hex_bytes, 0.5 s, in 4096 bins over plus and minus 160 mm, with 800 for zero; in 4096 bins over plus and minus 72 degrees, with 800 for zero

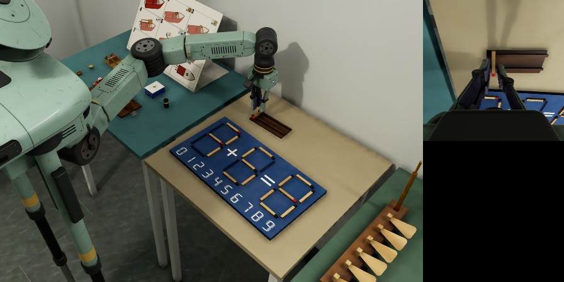R 166 934 1114, 0 100 -1, 72 0 -70, 15. Base. Camera 991, 0 71 71, 100 0 0

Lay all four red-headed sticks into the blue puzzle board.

8047FE84E800800800E02800800800
